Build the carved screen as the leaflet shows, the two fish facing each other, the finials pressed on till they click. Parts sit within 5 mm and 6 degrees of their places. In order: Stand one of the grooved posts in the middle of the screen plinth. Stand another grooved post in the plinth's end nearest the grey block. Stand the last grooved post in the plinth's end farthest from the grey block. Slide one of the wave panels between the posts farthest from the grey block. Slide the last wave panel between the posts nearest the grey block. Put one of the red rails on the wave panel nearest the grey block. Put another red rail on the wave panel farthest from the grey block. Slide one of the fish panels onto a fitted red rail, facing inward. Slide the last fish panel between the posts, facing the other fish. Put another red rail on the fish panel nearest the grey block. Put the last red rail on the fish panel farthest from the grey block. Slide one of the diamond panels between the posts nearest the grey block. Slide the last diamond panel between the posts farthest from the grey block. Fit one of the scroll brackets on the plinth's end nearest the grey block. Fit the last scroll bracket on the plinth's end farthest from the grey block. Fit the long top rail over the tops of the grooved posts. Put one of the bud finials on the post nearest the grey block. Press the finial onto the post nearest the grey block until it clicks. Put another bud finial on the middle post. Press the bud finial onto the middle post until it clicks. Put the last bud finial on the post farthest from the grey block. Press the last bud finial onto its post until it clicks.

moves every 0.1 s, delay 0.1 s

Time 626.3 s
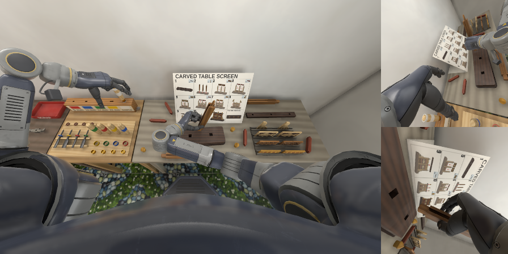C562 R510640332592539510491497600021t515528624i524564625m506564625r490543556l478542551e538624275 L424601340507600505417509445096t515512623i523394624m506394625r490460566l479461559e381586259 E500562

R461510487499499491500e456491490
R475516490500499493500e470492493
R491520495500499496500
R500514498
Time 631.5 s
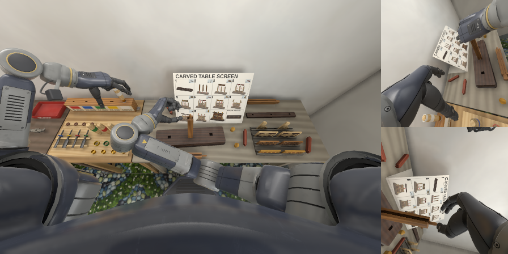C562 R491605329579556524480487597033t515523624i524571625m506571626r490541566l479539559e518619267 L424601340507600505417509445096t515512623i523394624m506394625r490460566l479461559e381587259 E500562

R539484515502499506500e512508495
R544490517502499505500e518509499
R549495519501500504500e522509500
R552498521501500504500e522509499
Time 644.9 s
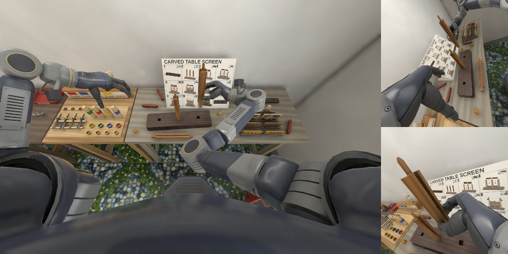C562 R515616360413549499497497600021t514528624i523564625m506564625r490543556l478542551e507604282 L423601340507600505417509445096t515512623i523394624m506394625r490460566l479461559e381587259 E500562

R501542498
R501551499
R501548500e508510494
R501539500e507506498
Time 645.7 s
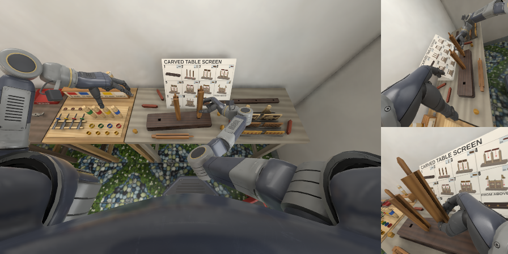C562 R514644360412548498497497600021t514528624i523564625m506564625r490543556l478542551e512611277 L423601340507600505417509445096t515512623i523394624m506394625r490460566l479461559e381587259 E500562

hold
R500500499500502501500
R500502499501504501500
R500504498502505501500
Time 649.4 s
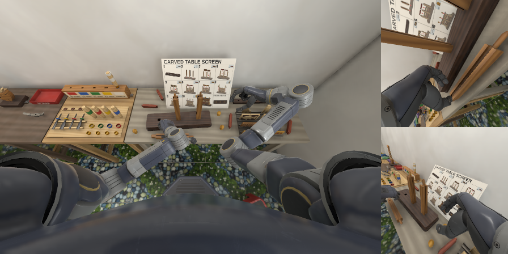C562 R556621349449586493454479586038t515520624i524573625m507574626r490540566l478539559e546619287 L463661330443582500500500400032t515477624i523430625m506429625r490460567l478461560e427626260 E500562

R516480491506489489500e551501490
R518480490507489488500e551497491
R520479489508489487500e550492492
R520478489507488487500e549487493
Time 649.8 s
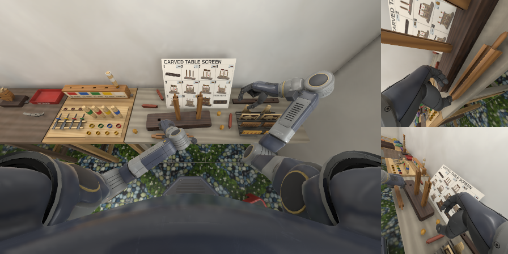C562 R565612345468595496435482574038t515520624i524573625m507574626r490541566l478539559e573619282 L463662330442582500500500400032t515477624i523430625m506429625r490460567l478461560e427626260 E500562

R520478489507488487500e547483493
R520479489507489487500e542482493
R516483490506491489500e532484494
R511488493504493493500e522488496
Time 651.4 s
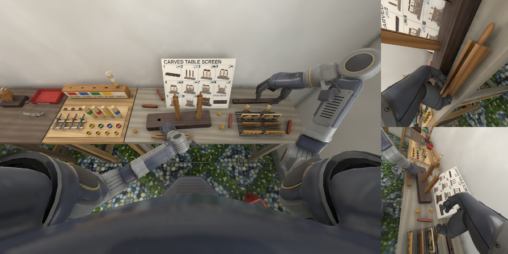C562 R577601339493600505418492556038t515520624i524573625m507574626r490540566l478539559e593611278 L462673330442582501500501400027t515474624i523432625m506432625r490460567l478461560e426626260 E500562

L499501499t500497500i500504500m500504500
Lt500501500i500499500m501500500
Lt500494498i500501499m500501499r500500499l501500499
L500500499t501487497i499504499m500504498r500500497l501500497
Lt502483495i499507498m500507497
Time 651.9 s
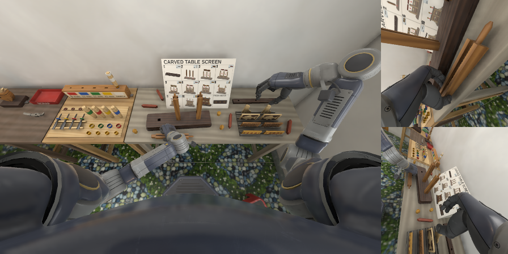C562 R577601339493600505418492556038t515520624i524573625m507574626r490541566l478539559e593611278 L462673330442582501500501400023t515472624i523434625m506434625r490460566l479461559e426626260 E500562

L499498499t502485496i499507498r500500497l501500497
L499489499500500499500i499508498m500508497r500500497
L498479501500500498500t501486496r500500497l501500498
L497477503501500493500r500500497l500500498
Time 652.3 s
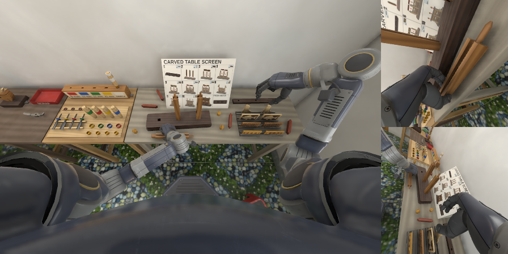C562 R577601339493600505418492556038t515520624i524573625m507574626r490541566l478539559e593611278 L462670330443582501500501400021t516471624i523435625m507435624r490460562l479461556e425626260 E500562

L495480504501500488500m499507498r500500497l500500498
R499499499 L494482505501499484500
L493483506500499483500r500499497l500499498
L493483507500499482500
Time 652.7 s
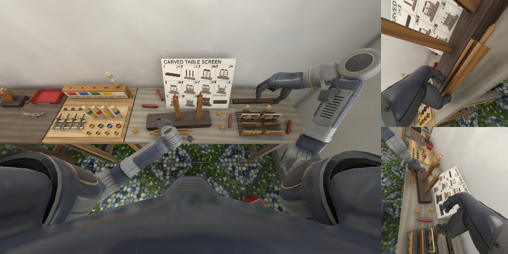C562 R577601339493600505418491556038t515520624i524573625m507574626r490541566l478539559e593611278 L461663333457590501500502400021t516471624i523435625m506435625r490460559l479461554e420624259 E500562

L493483507501499481500
L493484506501500482500r499499499l500499499
L493484506501500482500
L493484507501499481500
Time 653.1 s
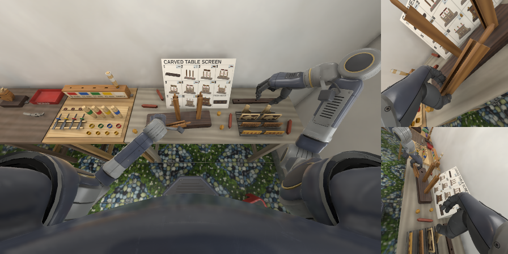C562 R577601339493600505418492556038t515520624i524573625m507574626r490541566l478539559e594610278 L459656336482598501502502400021t516471624i523435625m506435625r490459557l479459552e413621255 E500562

L493484507501499481500r500498499l500499499
L493485506501499482500
L494485506501500482500
L493487507500500482500
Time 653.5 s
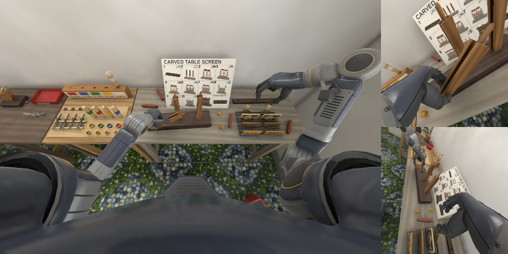C562 R577601339493600505418492556038t515520624i524573625m507574626r490540566l478539559e594610278 L458649340514599503504502400021t515471624i523435625m506435625r490457556l478458551e407618248 E500562

L493489508500499482500
L493491509501499481500
L492494510501499481500
L491496510501500482500
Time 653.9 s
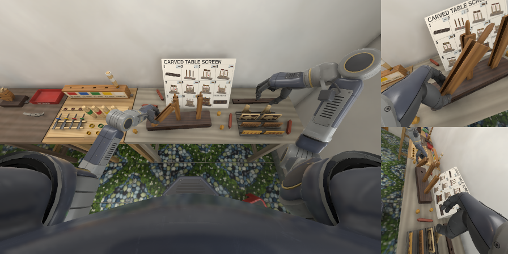C562 R577601339493600505418492556038t515520624i524573625m507574626r490540566l478539559e594610278 L456645343537593503505502400021t515471624i523435625m506435625r490457556l478458551e405617246 E500562

L492498511501500482500
L491501512501499481500
L491503513501499481500
L491505514501499481500
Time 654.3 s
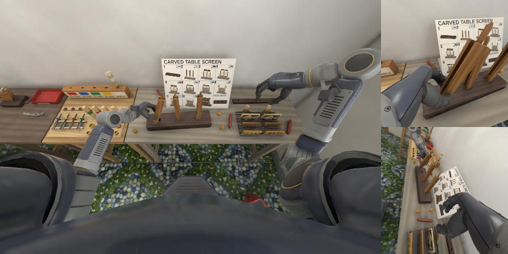C562 R577601339493600505418492556038t515520624i524573625m507574626r490541566l478539559e594610278 L453644349564577505506501400021t515471624i523435625m506435625r490457556l478458551e404616245 E500562

L492505513500499482500
L494504510500500486500
L496502507501500490500
L498501504501499494500
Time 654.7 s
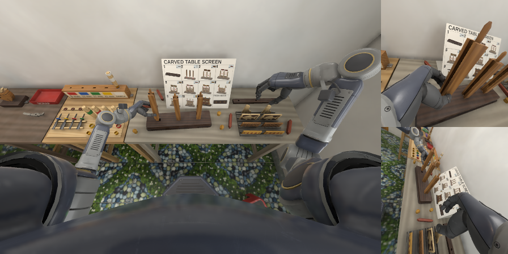C562 R577601339493600505418492556038t515520624i524573625m507574626r490541566l478539559e594610278 L450646355580560505506500400021t515471624i523435625m506435625r490457556l478458551e407618248 E500562

hold
hold
L500499498
hold
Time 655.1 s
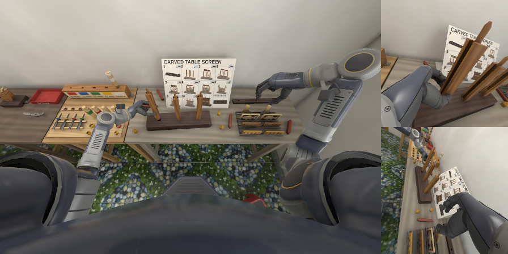C562 R577601339493600505418492556038t515520624i524573625m507574626r490541566l478539559e594611278 L450646356582557506507501400021t515471624i523435625m506435625r490457556l478458551e408619248 E500562

L500501498
L500504498
L500505498501500499500
L500505498
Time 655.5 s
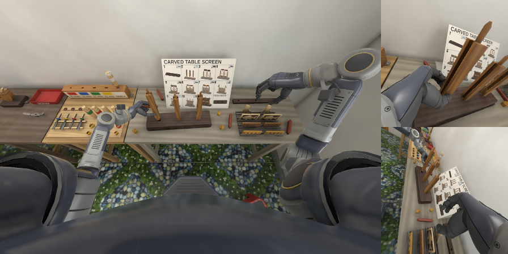C562 R577601339493600505418492556038t515520624i524573625m507574626r490541566l478539559e594611278 L450647356582557506507501400021t515471624i523435625m506435625r490457556l478458551e409619248 E500562

L500505499
L500506499500501500500
L500508499e499500502
L500510499e500501501
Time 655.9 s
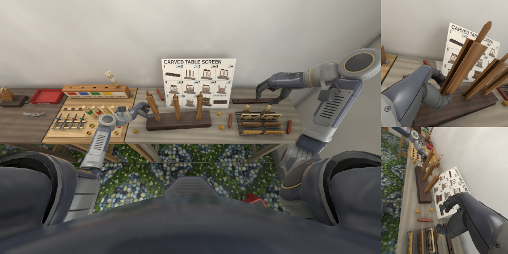C562 R577601339493600505418492556038t515520624i524573625m507574626r490541566l478539559e594611278 L450650355582556506507501400021t515471624i523435625m506435625r490457556l478458551e410620248 E500562

L500511499e502502501
L500510499e503502501
L500508499e503501501
L500506499e502501501
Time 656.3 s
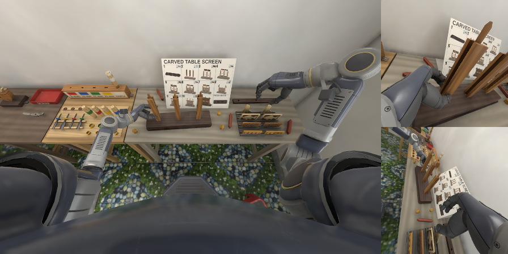C562 R577601339493600505418492556038t515520624i524573625m507574626r490541566l478539559e594610278 L450654355582556506507501400021t515471624i523435625m506435625r490457556l478458551e411620249 E500562

Le501500501
hold
Lt500486496i500508498
hold
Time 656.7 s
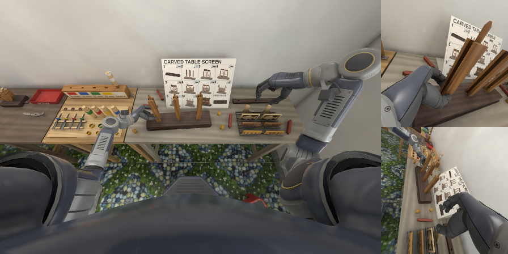C562 R577601339493600505418492556038t515520624i524573625m507574626r490541566l478539559e594610278 L450655355582556506507501400021t515471624i523435625m506435625r490457556l478458551e411621249 E500562

R502502499500501500500t500504500i500496500m500495500 Lt500489497i500506498m500506498
R511513501499507500500t500511500i500489500m500488500e504504487 Lt500496499i499502499m500502499
R521525503499514499500t500505499i500498499m500498499r500500499l501500500e506507475 Lt500501500i499499500m500499500
R526531503499517499500t500501500i500497500m500497500r500499500e503509472 Lt500502500i499498500m500498500
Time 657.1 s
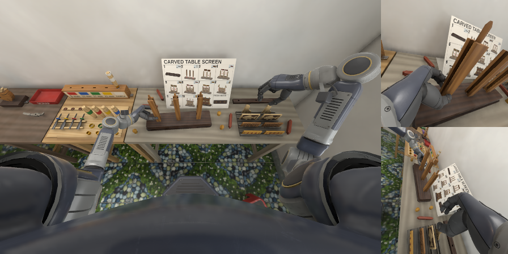C562 R582607340494600504424493565023t515528624i524566625m507566625r490541566l478539559e595612273 L450655355582556506507501400023t515472624i523434625m506434625r490457556l478458551e411621249 E500562

R527531503499517499500t500503500i500496500m500496500e496511478 L498497498t500503500i500497500m500497500
R526531504499517499500t500503500i500496500m500495500e490512483 L485489498t500504500i500496500m500496500
R525531504499518499500t500504500i500496500 L470479497t500505500i500495500m500495500r500502504l500502504
R525531503499518499500t500504499i500498499m499498499r500501499 L465475496t500504500r500501503l500501503
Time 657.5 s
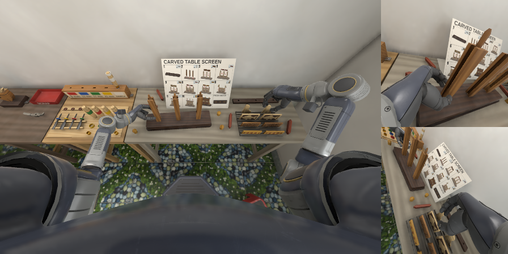C562 R594621342496600503444495582018t515530624i524563625m507563625r490540566l479539559e591617264 L443651355582557506507501400032t515476624i523429625m506429625r490458557l478459552e408619248 E500562

R526531503499517499500t501509498i499495499m499495498r500500498l500500498 L468476496501502501500r500502506l501502505e480488500
R526531504499517499500t500501500i500499500m500499500r500501500l500499500 L474475495504505505500m500499500r500500504l501500503e479486502
R526531504499517499500t500504499i500498500m500498500r500500499l500500499 L478474494506508508500t500501500r500500504l500500503
R526531504499517499500t499496501i500502501m500502501r500500501l500500501 L481472493507510509500r500500502l500500502
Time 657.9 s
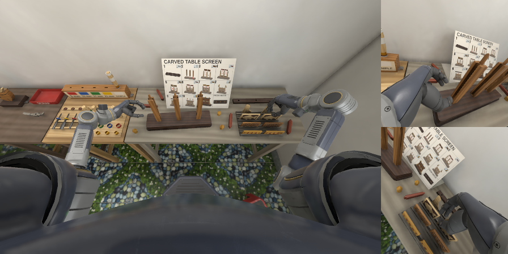C562 R605635344497600502467497594010t516535623i524560625m506560625r490540565l479539559e587621261 L431640353579562504500506400037t515479624i523427625m506427625r490459563l478460557e400613248 E500562

R526531504499517499500 L482472493507511510500r500500502
R526531503499517498500 L482471493508512511500r500500502l500500501
R525530503498517498500 L481471493509512511500l500500501
R520524503499514499500 L482472492509512511500r500501501e482480505
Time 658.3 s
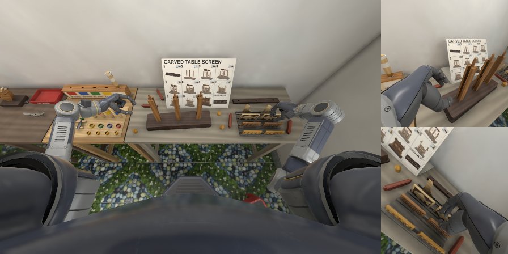C562 R616647346499600500489500599014t515532624i523561626m506561625r490540566l479539559e584622259 L424630351569572500483515403037t515479624i523427625m506427625r490459565l478460558e395608250 E500562

R514517502500510499500 L482472492508512512500r500501501
R508509500500505499500 L482471492508512512500
L482471492509512511500l501501501
L482471491509512511500
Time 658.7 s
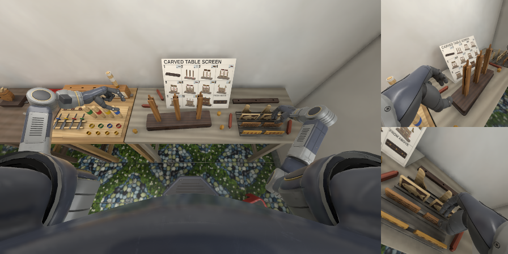C562 R621654347500600499501501600015t515532624i523561626m506561625r490540566l479539559e583623259 L414617347553585499460524411037t515479624i523427625m506427625r490460566l478460559e386598252 E500562

L482472491508512511500e486478505
L483472492508512511500e486477505
L483471492508512511500e488478505
L483472491509512511500e490479505
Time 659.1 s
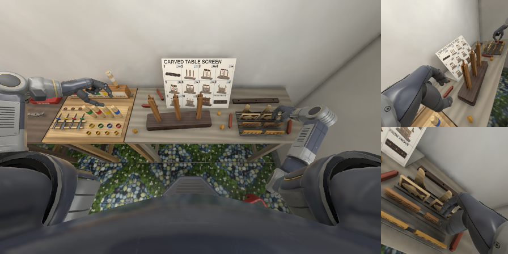C562 R621653347500600499501501600015t515532624i523561626m506561625r490540566l479539559e583623259 L406604344538593502441526424037t515479624i523427625m506427625r490460566l479461560e380588253 E500562

L482472491509512512500
L482472491508512512500
L483473491508512511500
L486478493507510509500
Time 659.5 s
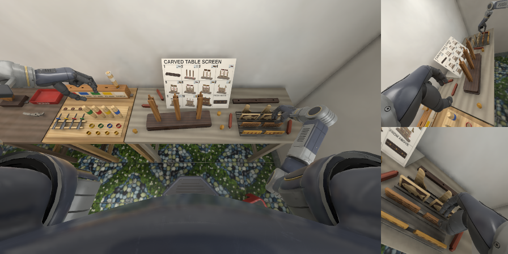C562 R621653347500600499501501600015t515532624i523561626m506561625r490540566l479539559e583623259 L397593341522597509424523440037t515479624i523427625m506427625r490460566l479461560e377580255 E500562

L490484495504507506500
L495492497502503503500
L499497498
hold
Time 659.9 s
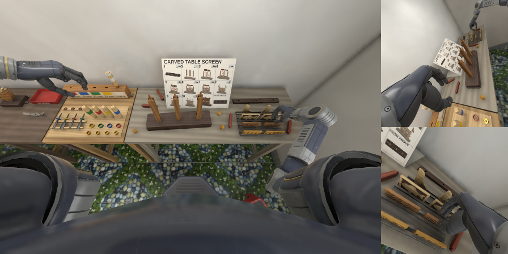C562 R621654347500600499501501600015t515532624i523561626m506561625r490540566l479539559e583623259 L394589340517598512419521445037t515479624i523427625m506427625r490460566l479461560e376577255 E500562

hold
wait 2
R500510500
R500520500
R500523499
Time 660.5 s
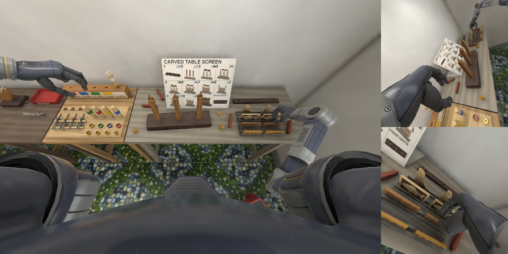C562 R621655347500600499501501600015t515532624i523561626m506561625r490540566l479539559e582623259 L394588340517598512419521445037t515479624i523427625m506427625r490460566l479461560e376577255 E500562

R501519499t500503500i500495500m500496500
R501515499t500504500i500494500
R500510499t500504500i500494499m500495500
Rt500504500i500494499m500495500
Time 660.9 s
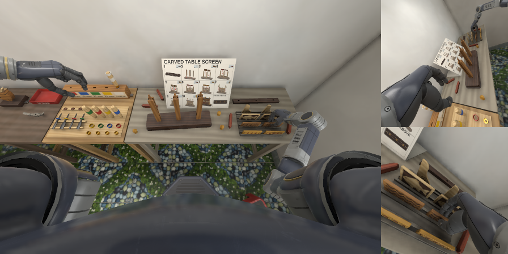C562 R621664347500600499501501600009t515534624i523558626m506558625r490540566l479539559e580624259 L394589340517598512419521445037t515479624i523427625m506427625r490460566l479461560e376577255 E500562

R500501499t500499500i500499500m500495500
Rt500501500m501500500
Rt501507498i499498499m500499499r500500499
Rt501513496i499495498m500497498r500500497l501500497
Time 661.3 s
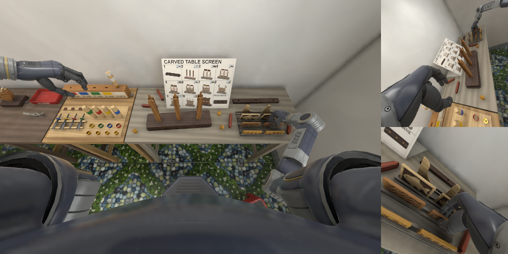C562 R621665347500600499501501600006t515534625i524555626m507555626r490540566l479539559e580624259 L394589340517598512419521445037t515479624i523427625m506427625r490460566l479461560e376577255 E500562

Rt502515495i499493497m499494497
R500498499r500500497
R501488498m499493497r500500497l501500498
R501477494i498493498r500500497l500500498
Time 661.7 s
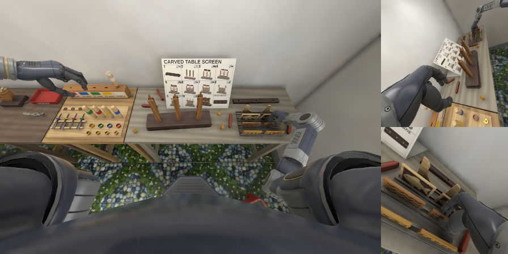C562 R621665347500600499501501600003t515537624i524555625m506555625r490540563l479539557e580624259 L394589340517598512419521445037t515479624i523427625m506427625r490460566l479461560e376577255 E500562

R502472481r500500497l500500498e500501491
R500472469r500500497l500500498
R490473470
R479474477500499500500i499492497m500494497r500501498l500501498
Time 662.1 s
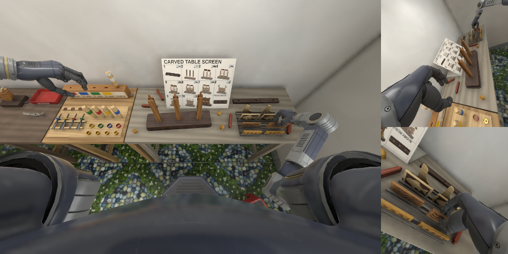C562 R621654339500600500501500600003t515536624i523555626m506555625r490540559l479539554e579625255 L394589340517598512419521445037t515479624i523427625m506427625r490460566l479461560e376577255 E500562

R472474483
R468473487500499501500
R462473491t501514496i498493497r499501499l500501499
R458474496
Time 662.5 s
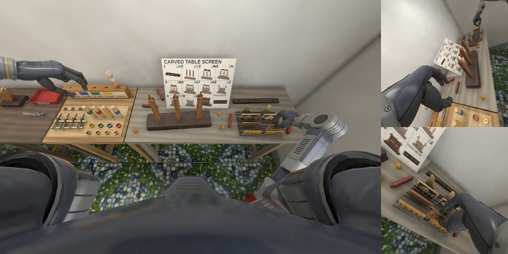C562 R610643332500600500500500600003t515536624i524554625m506555625r490540558l479540552e572628252 L394589340517598512419521445037t515479624i523427625m506427625r490460566l479461560e376577255 E500562

R455474500499499500500
R453474501r500502499l500501499
R453474502500499501500
R453474502
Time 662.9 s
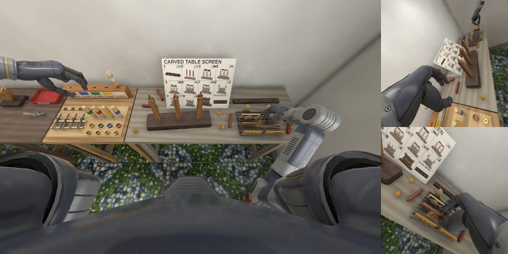C562 R588630332501600500499500600003t515537624i523555625m506555625r490542556l478542551e568628253 L394589340517598512419521445037t515479624i523427625m506427625r490460566l479461560e376577255 E500562

R453474502e513496512
R454474502500499500500
R454474501
R453473502500499501500
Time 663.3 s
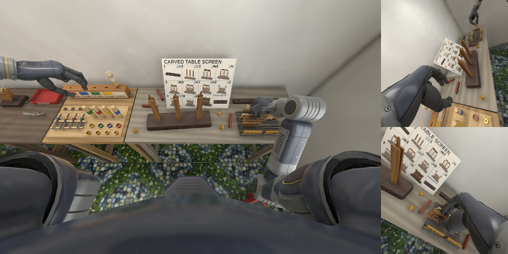C562 R567618333501600500498500600003t515537624i523555625m506555625r490543556l478542551e574626261 L394589340517598512419521445037t515479624i523427625m506427625r490460566l479461560e376577255 E500562

R453473502
R454474502
R456475502500499501500e513474550
R458476502e529458552
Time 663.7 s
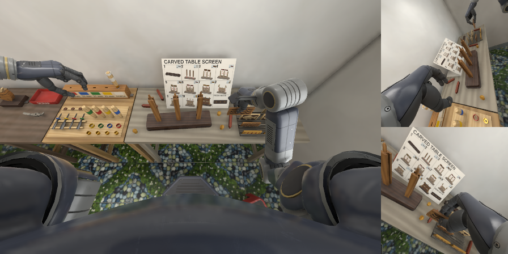C562 R546607334500600500497500600003t515537624i523555625m506555625r490543556l478542551e580617281 L394589340517598512419521445037t515479624i523427625m506427625r490460566l479461560e376577255 E500562

R458476501e533441556
R457476501e519433558
R455475501e500435554
R453473502500499501500e484439547
